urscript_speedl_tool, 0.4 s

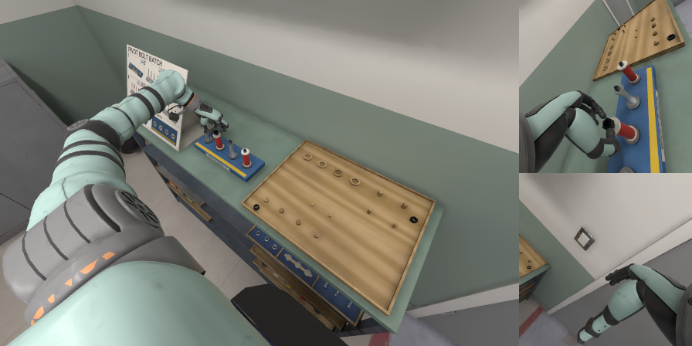R 506 73 -25, 0 100 0, 64 0 76, 81, tips 13 -10 103, 18 89 104, 3 90 105. L -181 486 586, -1 100 0, -100 -1 -6, 13, tips 14 -22 91, 14 -57 92, 5 -37 58. Base. Head 40 47. Camera 580, -5 78 63, 100 6 0

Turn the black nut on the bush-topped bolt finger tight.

speedl(in_tool([0.001, -0.002, -0.001, 0.00, 0.00, 0.00]), a=5) # right
rq_move(0) # right
set_thumb([0.000, 0.000, 0.000]) # right
set_index([0.000, 0.000, 0.000]) # right
set_middle([0.000, 0.000, 0.000]) # right
speedl(in_tool([-0.003, 0.006, 0.000, -0.01, 0.00, -1.95]), a=5) # left
rq_move(216) # left
set_thumb([0.000, 0.000, 0.000]) # left
set_index([0.000, 0.000, 0.000]) # left
set_middle([0.000, 0.002, 0.005]) # left
set_base([0.000, 0.000, 0.000])
set_head([0.00, 0.00])
